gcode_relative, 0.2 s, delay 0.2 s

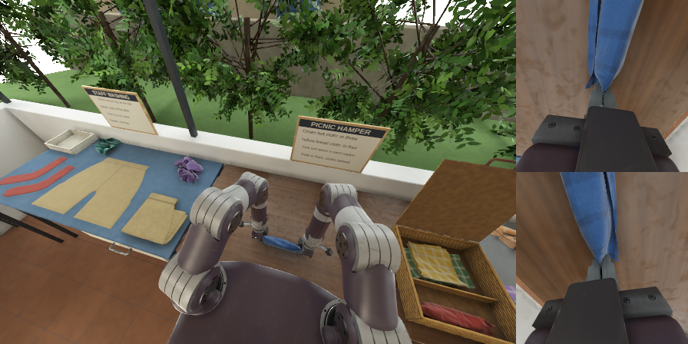R 354 -134 36, 1 -1 -100, 100 -6 1, 7. L 367 108 37, 1 0 -100, -100 4 -1, 6. Base. Head 15 48. Camera 20 20 958, 64 17 -75, 26 -97 0

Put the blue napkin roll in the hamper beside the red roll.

T1 G91 G1 X-4.0 Y-0.5 Z5.3 A0.0 B0.0 C0.0 S6.4
T2 G91 G1 X-4.5 Y-1.0 Z6.2 A0.0 B0.0 C0.0 S5.5
